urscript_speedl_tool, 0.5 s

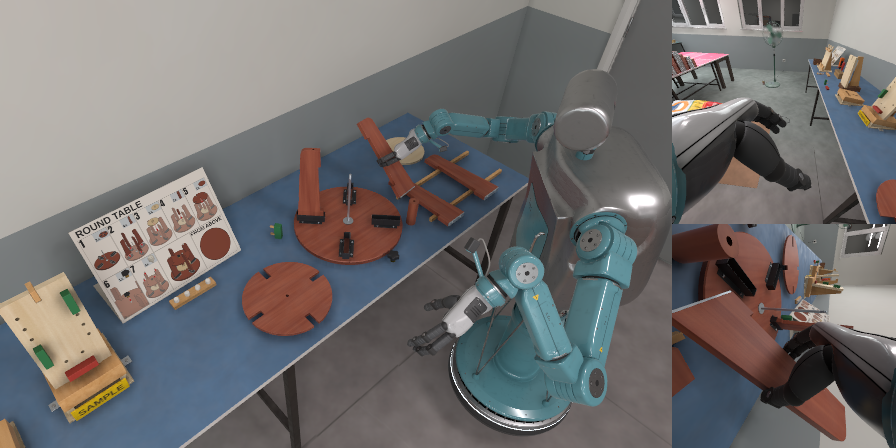R 201 1045 1411, -52 72 46, -66 1 -75, 60, tips 16 9 125, 21 84 126, 4 84 125. L 189 839 574, -61 74 27, 40 0 92, 83, tips 15 2 125, 22 -96 125, 4 -96 126. Base. Camera 1216, 1 70 72, 100 -2 0

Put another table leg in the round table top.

speedl(in_tool([-0.099, 0.133, 0.010, -0.57, -0.81, -0.12]), a=5) # right
rq_move(134) # right
set_thumb([-0.002, 0.000, 0.000]) # right
set_index([0.000, 0.000, 0.000]) # right
set_middle([0.000, 0.000, 0.000]) # right
speedl(in_tool([0.000, 0.000, 0.000, 0.00, 0.00, 0.00]), a=5) # left
rq_move(33) # left
set_thumb([0.000, 0.000, 0.000]) # left
set_index([0.000, 0.000, 0.000]) # left
set_middle([0.000, 0.000, 0.000]) # left
set_base([0.000, 0.000, 0.000])
